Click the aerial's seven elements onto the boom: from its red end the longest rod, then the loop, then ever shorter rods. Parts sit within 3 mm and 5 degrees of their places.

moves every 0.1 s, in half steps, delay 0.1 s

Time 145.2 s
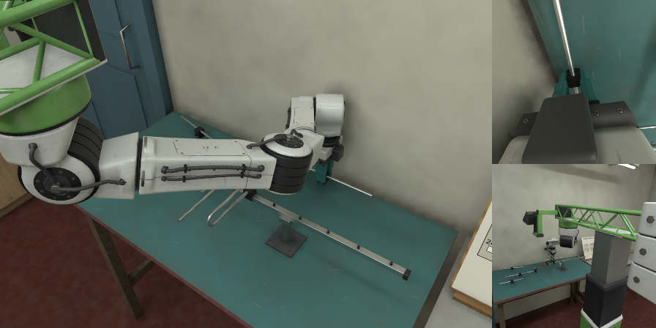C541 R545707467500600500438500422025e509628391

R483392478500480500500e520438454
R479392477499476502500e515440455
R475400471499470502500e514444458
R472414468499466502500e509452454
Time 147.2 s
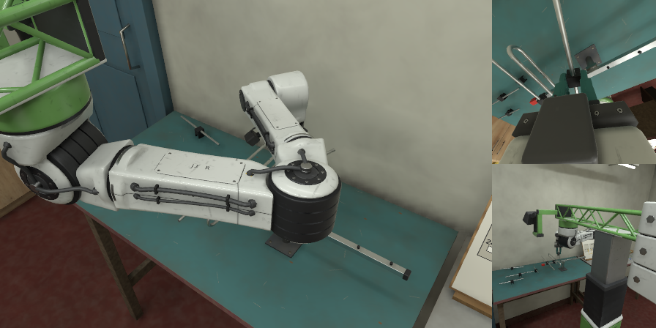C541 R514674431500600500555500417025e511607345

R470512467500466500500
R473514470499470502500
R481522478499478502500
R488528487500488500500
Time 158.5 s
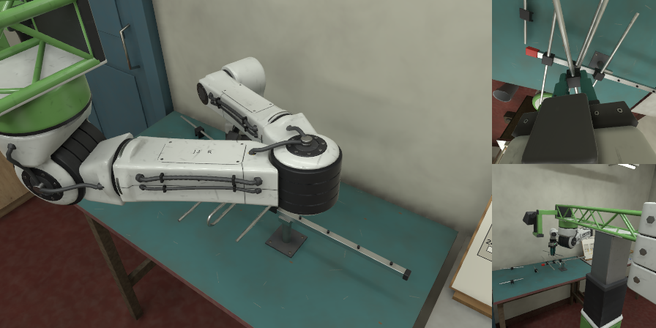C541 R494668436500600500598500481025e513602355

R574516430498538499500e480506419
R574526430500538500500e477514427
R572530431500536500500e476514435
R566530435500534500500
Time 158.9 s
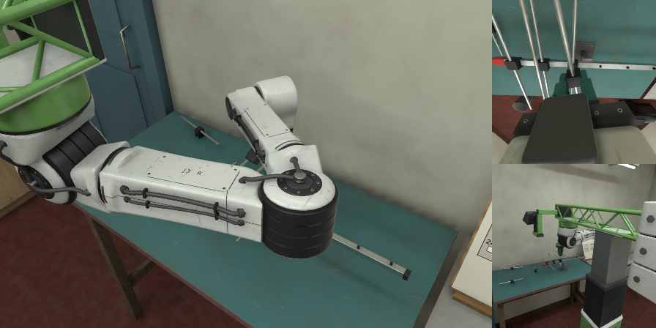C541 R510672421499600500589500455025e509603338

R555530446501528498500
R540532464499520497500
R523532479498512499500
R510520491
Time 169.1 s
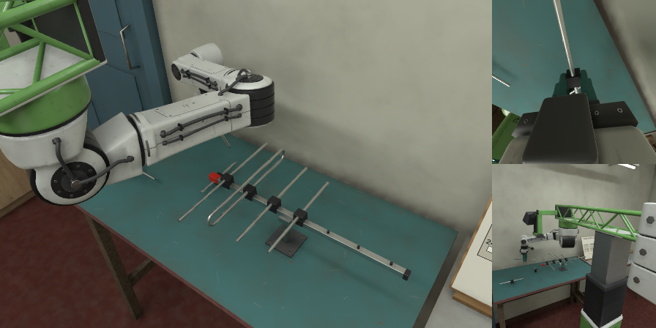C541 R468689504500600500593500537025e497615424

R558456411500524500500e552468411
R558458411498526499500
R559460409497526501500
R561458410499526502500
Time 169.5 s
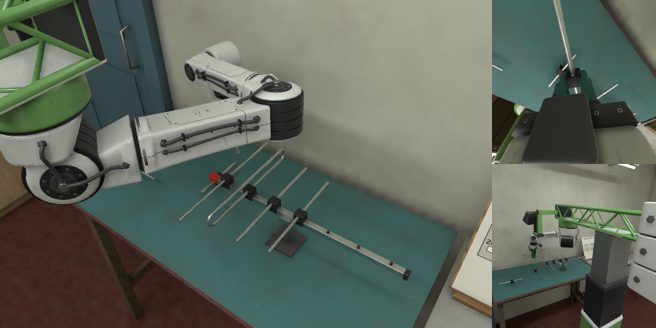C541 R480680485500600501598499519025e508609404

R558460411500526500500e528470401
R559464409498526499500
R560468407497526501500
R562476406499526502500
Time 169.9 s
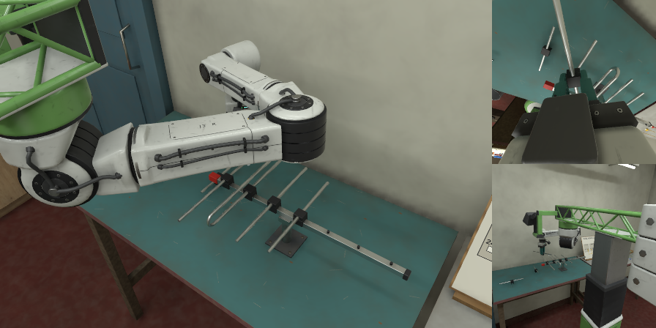C541 R492672466500600500600500500025e514604383

R562486406500526500500e502486396
R562494406500528500500e494490399
R560502405500528500500e489496401
R560514405498526499500e484504408
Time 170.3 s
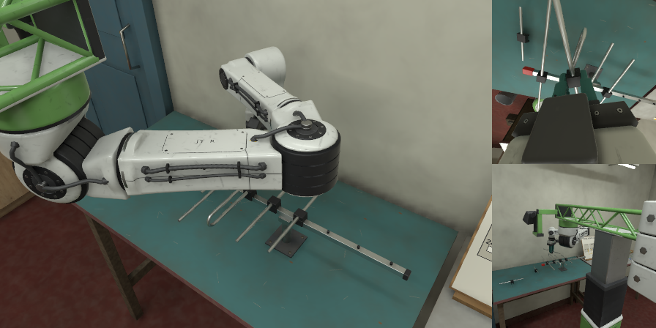C541 R505668446500600501598500480025e514601360

R562514406498526499500e480502413
R560520405500526500500e476510411
R562516406500528500500e474506417
R560520405500528500500e469508424
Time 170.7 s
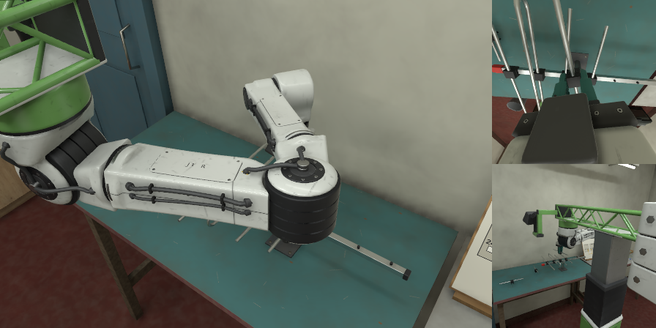C541 R518671426500600500592500461025e510603340

R560520407500526500500e470506433
R554520416500524500500
R546522430498520499500
R532526450498514499500
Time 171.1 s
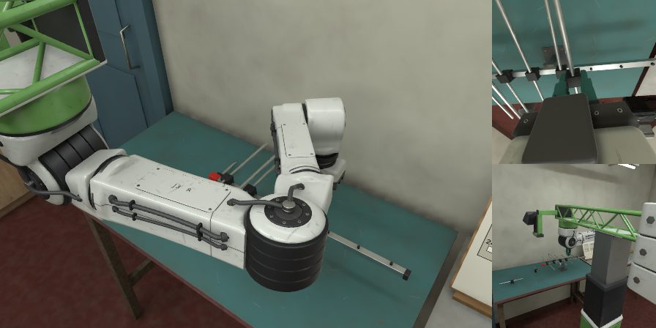C541 R531676406499600501583501444025e503604325

R518528470500508500500
R507520488
hold
hold
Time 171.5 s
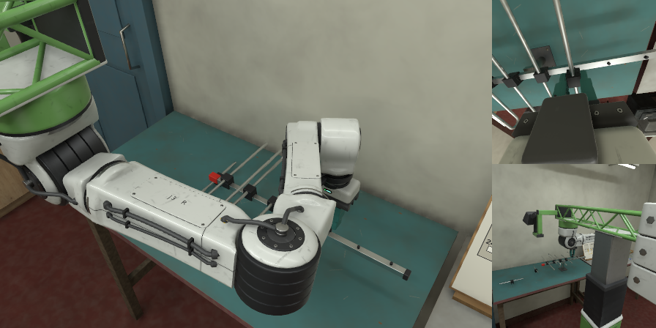C541 R535681399499600500579501438025e501608321

R500498500
R500500500
R500512500
R499526502
R499528502
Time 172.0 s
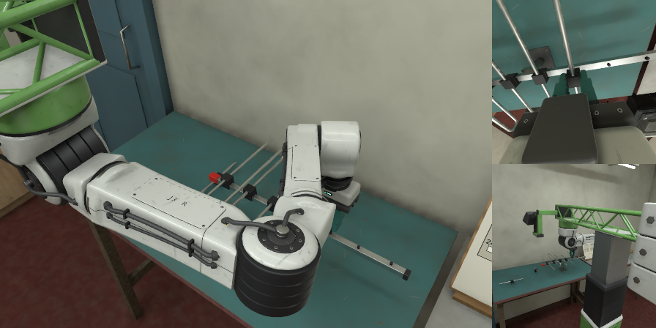C541 R535683399499600500579501438025e501608321

R500524500
R498520499
R500516500
R500508500
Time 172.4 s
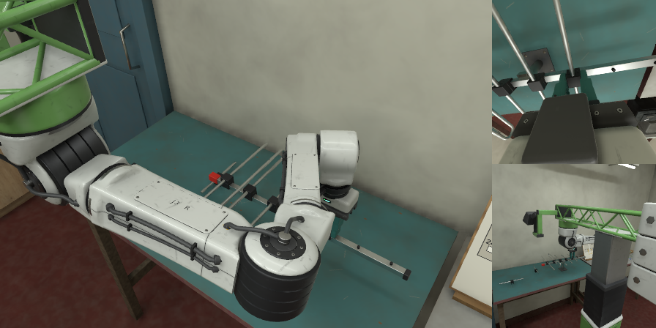C541 R535688399499600500579501439025e501612322

hold
hold
R500512500
R500520500e501502503
R498522499e501502503
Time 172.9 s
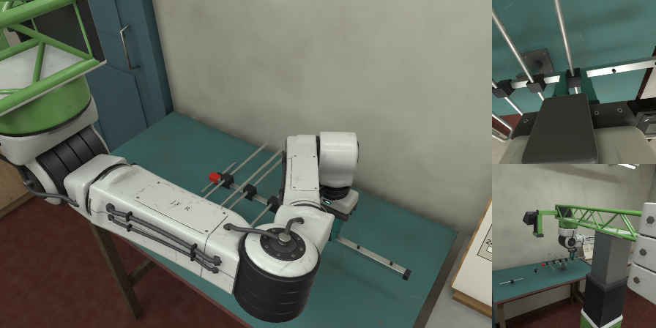C541 R535689399500600500579500439025e501613322

R498516499e499510502
R498504499500502500500e500502500
R498492499e500496500
R498488499
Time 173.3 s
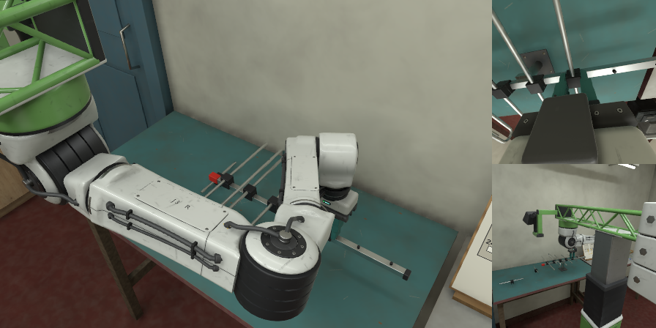C541 R535689399500600500579500438025e501612322

hold
hold
R500488500500500500525
hold
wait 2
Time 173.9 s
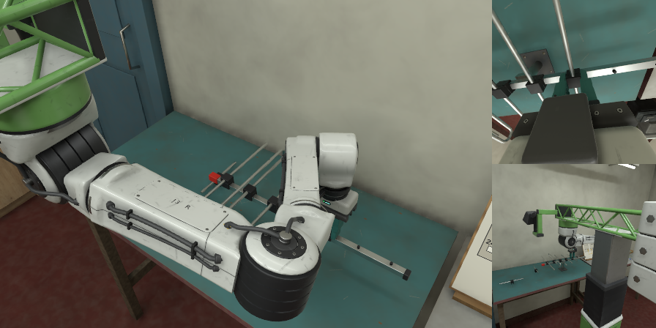C541 R535689399500600500579500439026e501612322

hold
hold
hold
hold
R495472502
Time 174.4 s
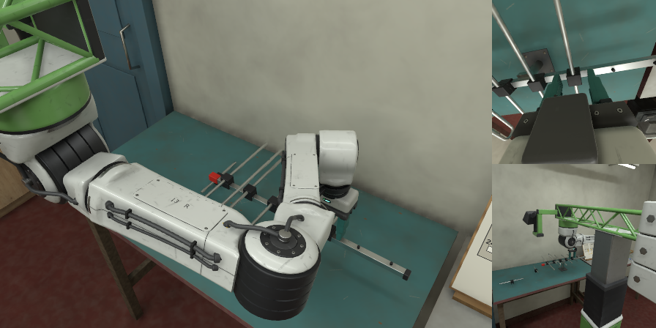C541 R535687399500600500579500438050e501611322

R487446510500496500500
R462444532500486500500
R434458554499478502500e517472528
R418468567500472500500e523478541
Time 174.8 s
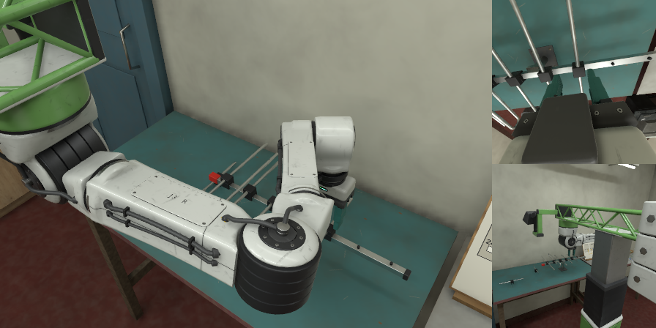C541 R532679402500600500581500442050e501607322

R416474568500470500500e525484546
R414480567500470500500e525490551
R413478569500468500500
R411482569500468500500
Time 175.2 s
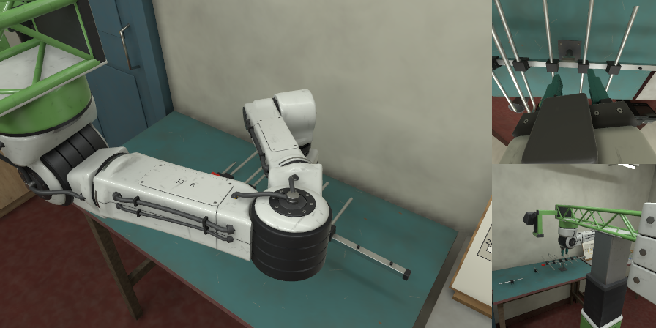C541 R514674417500600500592500460050e506603331

R409488568499470502500
R410492566499470502500
R408498565500468500500e524498589
R408504565502468501500
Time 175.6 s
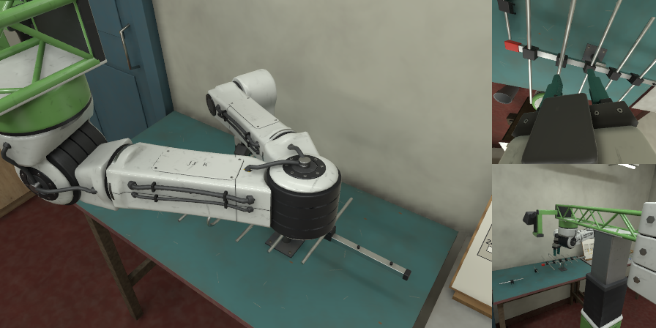C541 R495671431500600500598500482050e512603347

R409508563501470503500
R410518562499470502500
R410528560500470500500
R410534560500470500500e492528610
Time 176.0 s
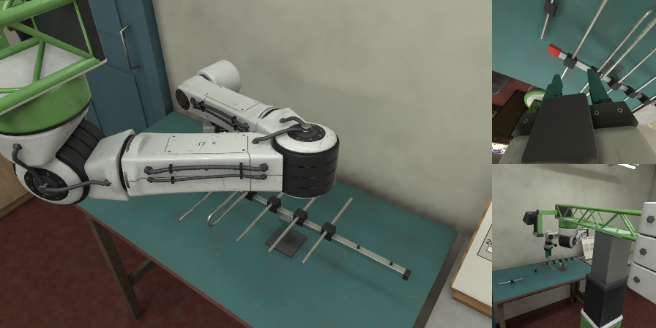C541 R476673445500600500600500505050e515606369

R411536558502470501500e483526609
R409536557502472501500e478524605
R410534555502472501500e471530602
R410534555500470500500e461532605
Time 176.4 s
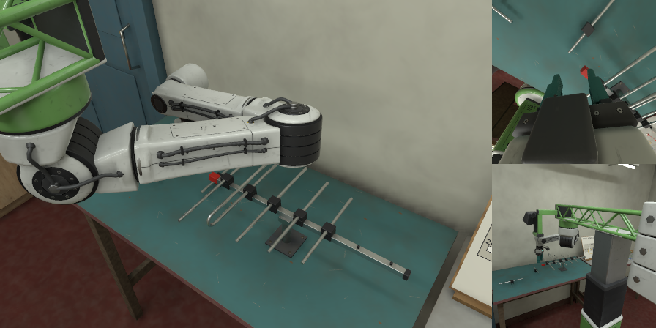C541 R457680457500600500596500527050e512611392

R410534555500470500500e453530604
R408536554500470500500e449526598
R407536552502470501500e443528592
R407534552502470501500e439526586
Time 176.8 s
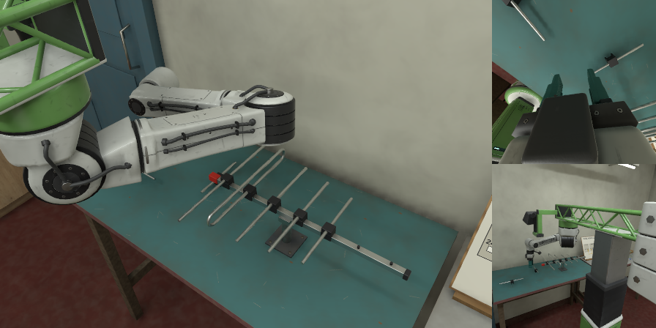C541 R438688469500600499588500547050e502617415

R408534550502472501500e434522582
R408534550502472501500
R408534548500472500500
R414532544500474500500
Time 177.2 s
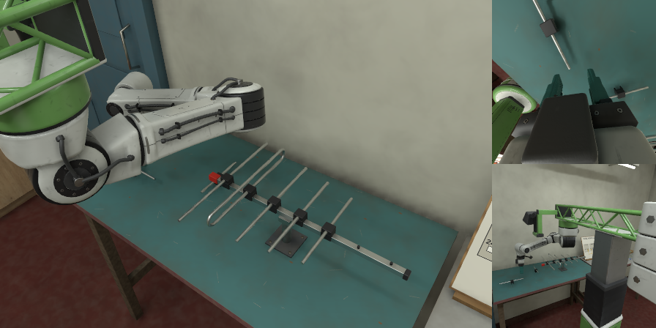C541 R418696480500600500576500565050e488623433

R425530538502476501500e433512551
R446526528502482501500
R465524519502490501500
R482516508500496500500
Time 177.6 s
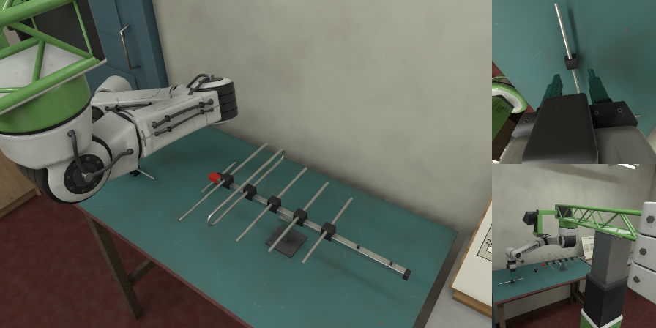C541 R402702489500600500563500577050e473626444

R495504502500498500500
hold
R500498500
R500502500
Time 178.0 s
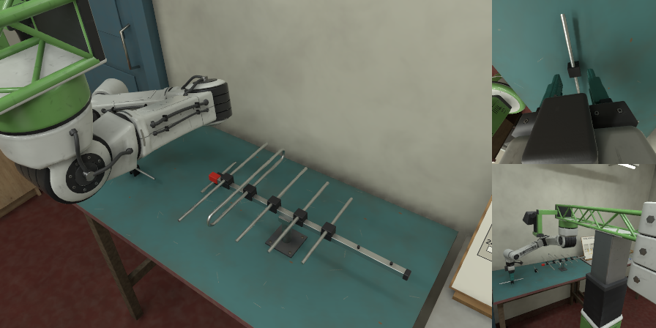C541 R400704490500600500562500579050e471627446

R500520500
R502538501
R500540500
R500532500
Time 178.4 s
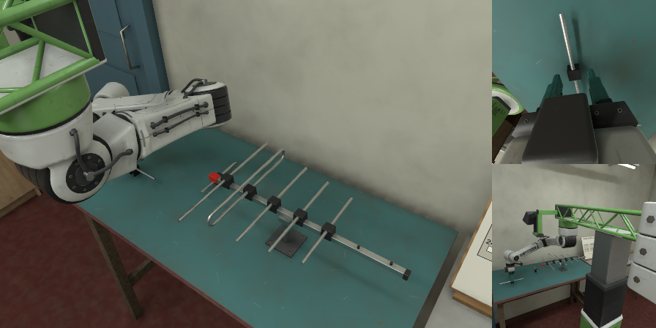C541 R400709490500600500562500579050e470630445

R500518500
hold
hold
R500500500500498500460
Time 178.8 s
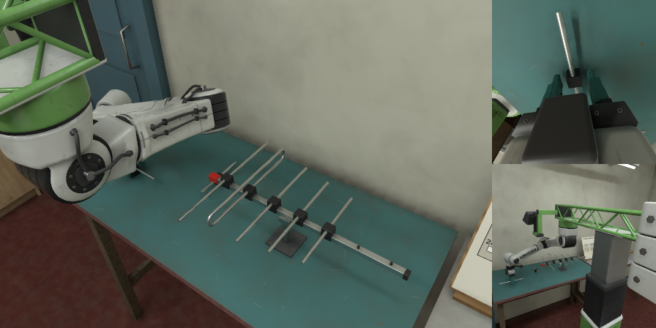C541 R400713490500600500562500579050e469632445

R500500500500498500460
R500498500500500500460
R500498500500500500460
R500498500500500500460
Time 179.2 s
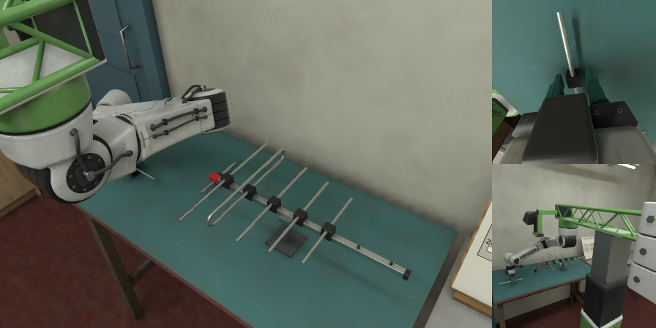C541 R400713490500600500561500579040e469632445

hold
hold
hold
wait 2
R503472497500502500500
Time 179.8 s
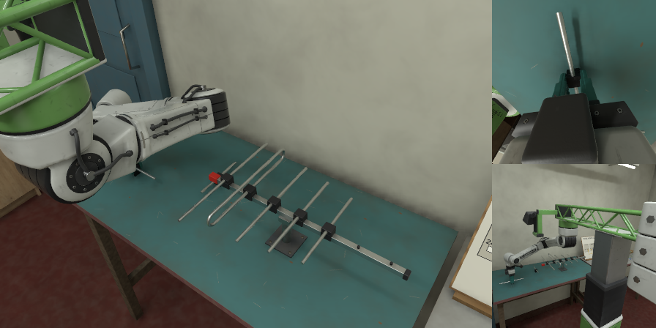C541 R400713490500600500561500579025e469632445

R514446492500504500500e522466498
R540436479500510500500e548460480
R568444464500518500500e570468458
R585452453500524500500e581474441
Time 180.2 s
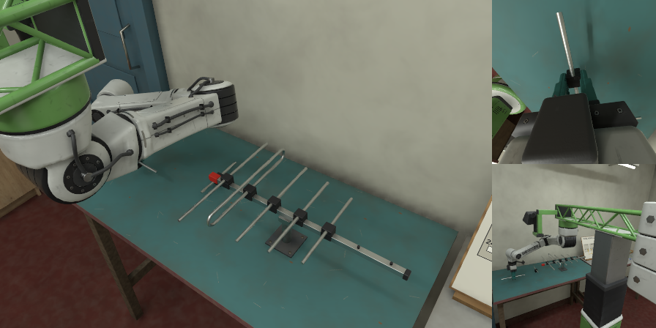C541 R406703487500600500565500576025e475627443

R589456449500526500500e580476432
R590458449498526499500e576478426
R590460449498526499500e574474419
R590462449500526500500e567472416
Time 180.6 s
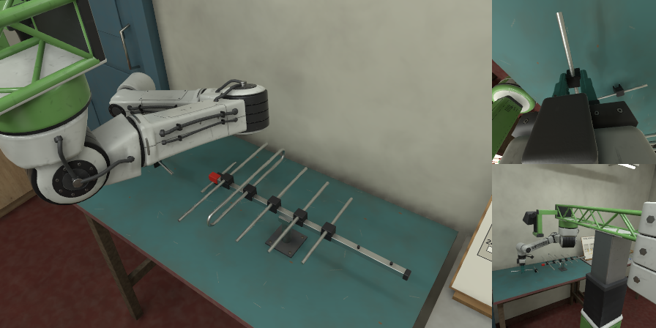C541 R425693476500600500578500562025e492622429

R589462447500526500500e563470411
R589460447498526499500e554470410
R589460447498526499500e550466404
R587460446498526499500
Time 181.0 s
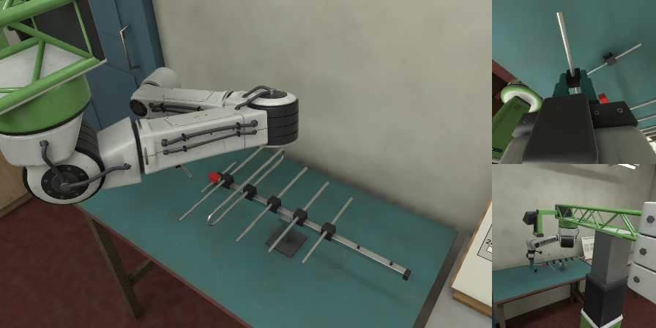C541 R444685465500600500589500546025e505616410

R588460444500526500500
R588462444500524500500
R588462444498524499500
R586462443498526499500e514462398
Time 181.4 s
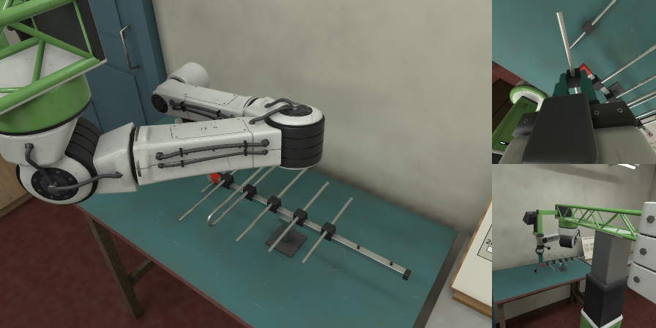C541 R463677453500600501596500528025e513609387

R587464441500526500500e506466395
R587468441500526500500e501472393
R590472440500528500500
R590484438498528499500
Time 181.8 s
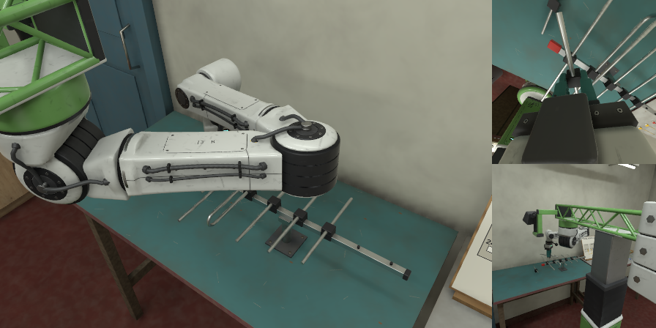C541 R481670441500600501600500509025e514603364

R589492436498526499500e483486412
R588500438500528500500e479492415
R589506436500528500500e477502422
R590512434500528500500e475502426
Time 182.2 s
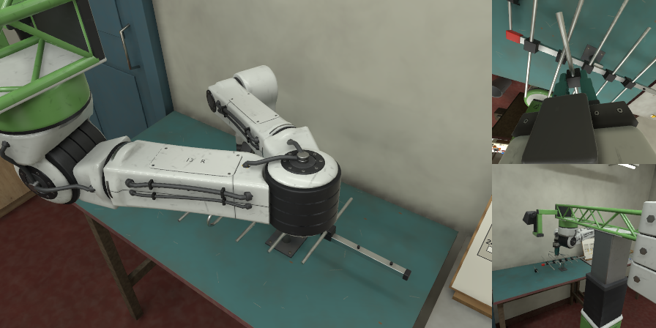C541 R500668427500600500599500488025e511600344

R587514435500528500500
R587514435500526500500
R586516433498526499500
R587512431499528497500
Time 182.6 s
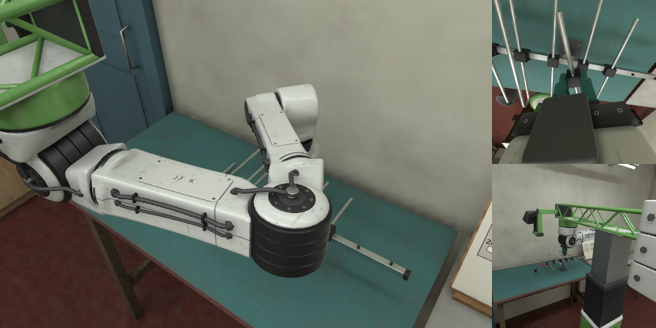C541 R519672413499600500595501469025e505602330

R586512433501528498500e480504462
R586514433501528498500e484502470
R584514432498526499500e488504480
R576514437498524499500e494508483
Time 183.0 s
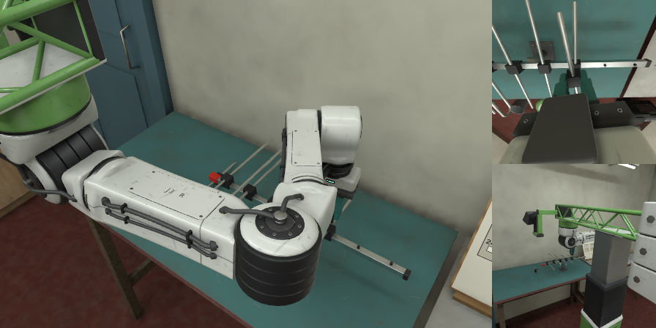C541 R537675398500600500587500450025e501603322

R563516447500522500500e495510492
R544524464501514498500
R526528478501508498500
R511518489
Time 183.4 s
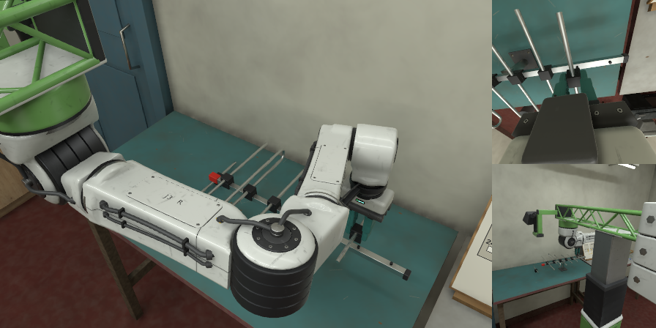C541 R549679388500600500579500439025e500605320

hold
R500500500
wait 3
R497506501
R497514501
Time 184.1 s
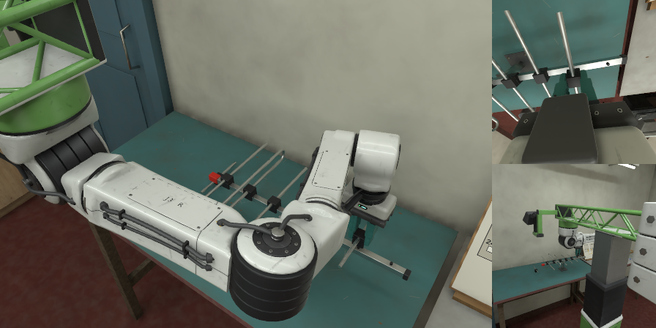C541 R550681387500600500579500438025e499607319

R499520502
R500522500
R500520500
R500516500
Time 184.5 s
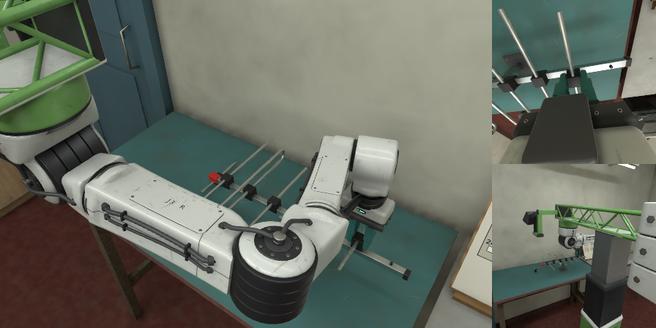C541 R550685388500600500579500438025e499610320

R500514500
R500514500
hold
R500502500
